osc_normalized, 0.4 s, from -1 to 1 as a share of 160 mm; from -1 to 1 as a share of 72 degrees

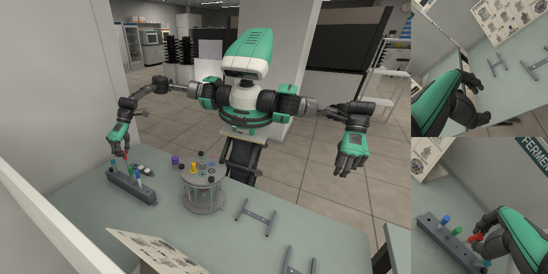R 582 -386 222, 2 -1 -100, 99 13 1, 10, tips 15 33 124, 23 58 125, 6 58 125, -10 42 56, -22 41 51. L 340 441 263, 0 -1 -100, -100 -1 0, 46, tips 15 -16 124, 24 -77 125, 6 -77 125, -10 -40 66, -22 -39 60. Base. Camera 1019 253 703, -76 -40 -51, -46 89 -1

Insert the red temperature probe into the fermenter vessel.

[-0.196, 0.307, 0.335, 0.003, 0.001, -0.126, 1.00, -0.001, 0.026, -0.010, -0.003, -0.014, -0.003, 0.000, -0.017, -0.010, -0.003, 0.005, -0.006, -0.002, 0.006, -0.004, 0.000, 0.000, 0.000, 0.000, 0.000, 0.000, 0.05, 0.000, 0.000, 0.000, 0.000, 0.000, 0.000, 0.000, 0.000, 0.000, 0.000, 0.000, 0.000, 0.000, 0.000, 0.000, 0.000, 0.000, 0.000]
